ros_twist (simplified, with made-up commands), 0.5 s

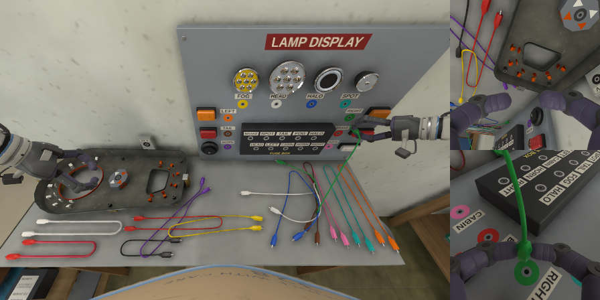R 497 -412 1083, 54 65 -54, 0 64 77, 9, tips 0 -14 130, 0 12 130. L 330 342 1075, 22 -38 -90, 87 50 0, 26, tips 0 22 130, 0 -21 131. Base. Head 0 50. Camera 92 0 1469, 64 0 -77, 0 -100 0

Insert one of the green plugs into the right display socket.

right_twist: {linear: {x: 0.006, y: 0.001, z: 0.003}, angular: {x: 0.00, y: -0.02, z: -0.03}}
right_gripper: {position: 0.000}
right_thumb: {thumb_x: 0.000, thumb_y: 0.000, thumb_z: 0.000}
right_index: {index_x: 0.000, index_y: 0.000, index_z: 0.000}
left_twist: {linear: {x: 0.000, y: 0.000, z: 0.000}, angular: {x: 0.00, y: 0.00, z: 0.00}}
left_gripper: {position: 0.026}
left_thumb: {thumb_x: 0.000, thumb_y: 0.000, thumb_z: 0.000}
left_index: {index_x: 0.000, index_y: 0.000, index_z: 0.000}
cmd_vel: {linear: {x: 0.000, y: 0.000}, angular: {z: 0.000}}
head: {pan: 0.00, tilt: 0.00}
